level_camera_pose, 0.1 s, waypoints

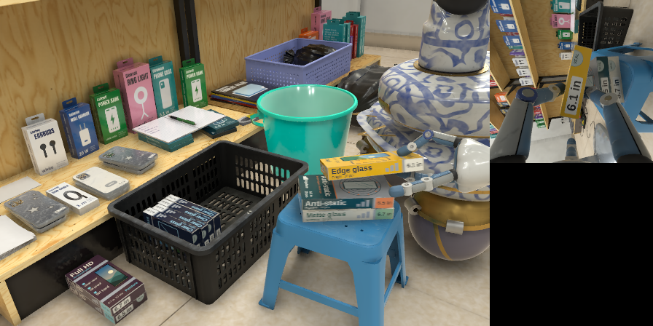R 268 390 710, -83 18 52, -13 85 -51, 82, tips 0 -18 145, 9 16 148, -96 55 128. Camera 709, -3 47 88, 100 6 0
R567597428417518552487585449082t500500500i500500500m500500500

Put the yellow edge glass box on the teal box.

R567604427418518555485585450067t500511494i493485495
